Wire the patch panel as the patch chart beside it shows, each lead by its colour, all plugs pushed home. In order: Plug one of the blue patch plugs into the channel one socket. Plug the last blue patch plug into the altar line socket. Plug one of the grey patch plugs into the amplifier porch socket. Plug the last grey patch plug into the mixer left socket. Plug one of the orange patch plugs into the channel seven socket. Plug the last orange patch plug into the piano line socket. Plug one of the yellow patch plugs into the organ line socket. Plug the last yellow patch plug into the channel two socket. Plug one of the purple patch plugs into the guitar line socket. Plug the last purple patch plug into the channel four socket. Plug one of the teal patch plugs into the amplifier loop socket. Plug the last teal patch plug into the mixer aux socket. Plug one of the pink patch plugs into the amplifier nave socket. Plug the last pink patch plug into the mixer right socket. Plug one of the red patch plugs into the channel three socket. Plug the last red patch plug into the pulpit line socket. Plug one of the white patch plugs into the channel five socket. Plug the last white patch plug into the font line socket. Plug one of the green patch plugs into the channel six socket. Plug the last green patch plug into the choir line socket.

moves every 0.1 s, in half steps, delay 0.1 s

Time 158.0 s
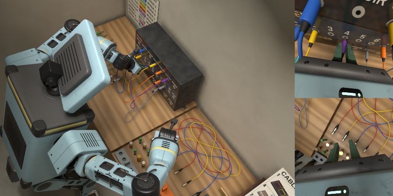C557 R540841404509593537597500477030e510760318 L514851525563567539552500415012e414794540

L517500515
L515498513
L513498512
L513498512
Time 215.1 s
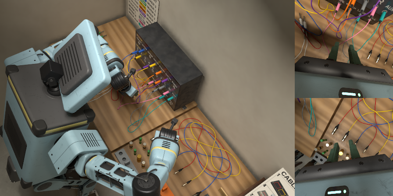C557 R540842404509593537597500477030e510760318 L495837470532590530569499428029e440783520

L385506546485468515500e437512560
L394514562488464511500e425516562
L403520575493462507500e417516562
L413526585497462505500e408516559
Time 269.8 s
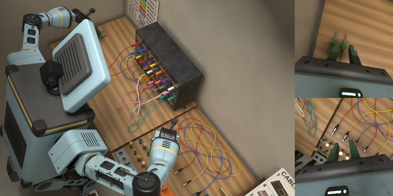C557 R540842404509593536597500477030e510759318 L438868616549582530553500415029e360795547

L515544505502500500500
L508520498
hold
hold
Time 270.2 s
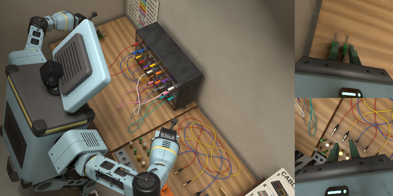C557 R540842404509593537597500477030e510759318 L439874616549582531553500415029e364798548

L502500500
hold
L502502498502500498497
L499506494508502488500
L498512488512502479500
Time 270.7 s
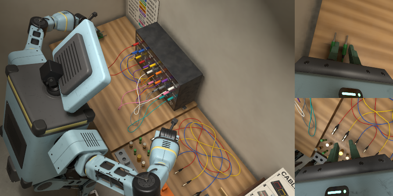C557 R540842404509593537597500477030e510759318 L440875616550580531553500415026e363798547

L497512486514502477500
L496510489512502479500
L497506495508500488500
L500502498503500495497
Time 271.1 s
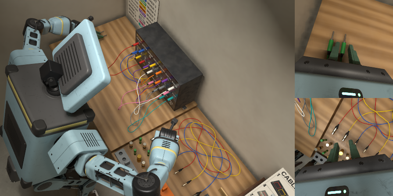C557 R540842404509593537597500477030e510759318 L439877614562569538552500414026e357801546

hold
hold
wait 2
L500502500
L498506500498498502500
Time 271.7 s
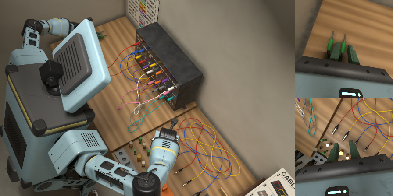C557 R540842404509593537597500477030e510759318 L439877614563568538552500414023e357801546

L498508498
L500508500
L500512498
L500512500
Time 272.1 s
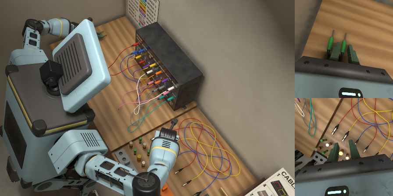C557 R540842404509593537597500477030e510759318 L439879613562569538552500415023e357801546

L500512500
L500512500
L500512500
L500512502
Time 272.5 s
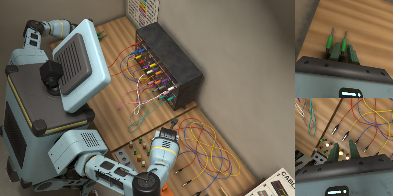C557 R540842404509593537597500477030e510759318 L439881613562569538552500415024e358803545

L500500500
hold
hold
hold
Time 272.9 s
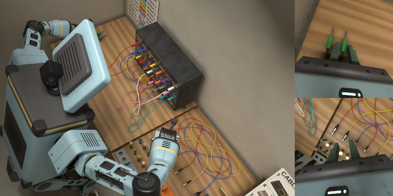C557 R540842404509593536597500477030e510759318 L439881613562569538552500415024e358803545

hold
hold
L500500502500500500477
hold
hold
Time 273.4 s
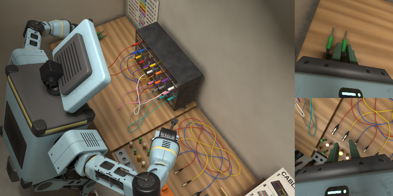C557 R540842404509593537597500477030e510759318 L439881614562569538552500415013e358803545

hold
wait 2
L500474500
L500444498
L496420493498500502500
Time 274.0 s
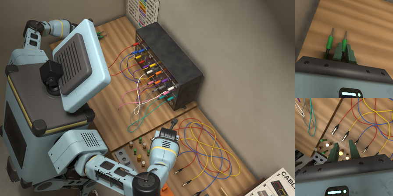C557 R540842404509593536597500477030e510759318 L439879613562569538552500415012e357802546

L493414477495500505500
L484420450489500515500
L474434422483500526500
L466446401480500533500
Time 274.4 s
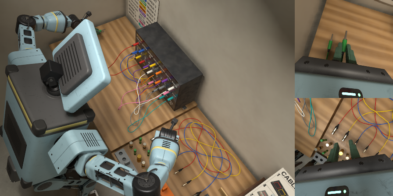C557 R540842404509593537597500477030e510759318 L436860606556575534552500415012e345790543

L464456391478500535500
L475464385478500531500
L488468380479502529500
L506472378484502524500
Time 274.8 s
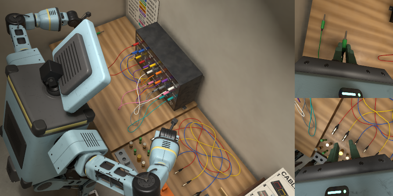C557 R540842404509593537597500477030e510759318 L430851586539589525553500415012e339787541

L520476378489502516500
L535484379492500510500
L545488381493500506500
L556492383496502503500e558502523
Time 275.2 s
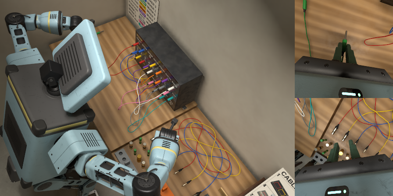C557 R540842404509593537597500477030e510759318 L434846557527595517553500415012e344787543

L561492388e570500525
L566492391502500498500
L566496391501500496500
L566496393501500494500
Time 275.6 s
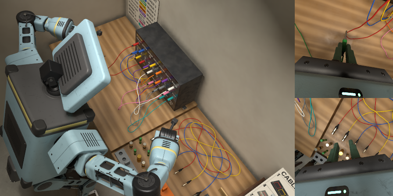C557 R540842404509593536597500477030e510759318 L447844533528594518552500415012e361788548

L566496393501500496500e618510509
L568496394503500493500e625506501
L571496398505502493500e633506490
L574498401506502491500e634510477
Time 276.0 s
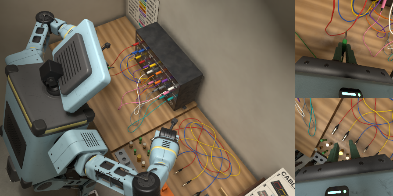C557 R540842404509593536597500477030e510759318 L460843514531593519553500415012e380790549

L581500406507500486500e632512465
L590506419512500479500
L595512436517500472500
L602516471521500463500
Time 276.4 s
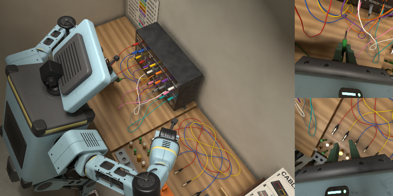C557 R540842404509593536597500477030e510759318 L478843494540588525552500415012e409792542

L607520503523500461500e552526465
L592520522518502470500e530518478
L578518531512502479500e518512486
L569516537506500489500
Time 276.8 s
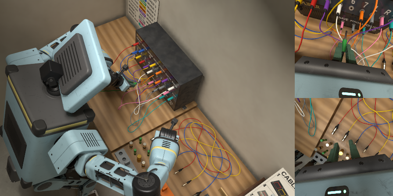C557 R540842404509593536597500477030e510759318 L501848492561570537552499415012e423798534

L563514540503500495500
L557510540
L548510535
L529506523e505494497
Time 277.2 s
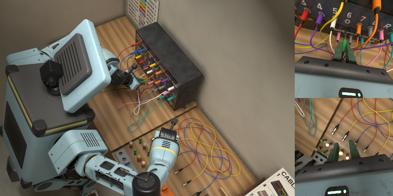C557 R540842404509593537597500477030e510759318 L513850498564567539552499415012e425800532

Le502492500
hold
L498500502
hold
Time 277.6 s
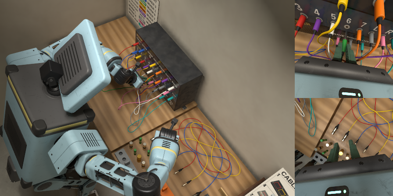C557 R540842404509593537597500477030e510759318 L517851501564567538552499415012e426799532

hold
L505498503498500502500
L509496506499500504500
L512496510
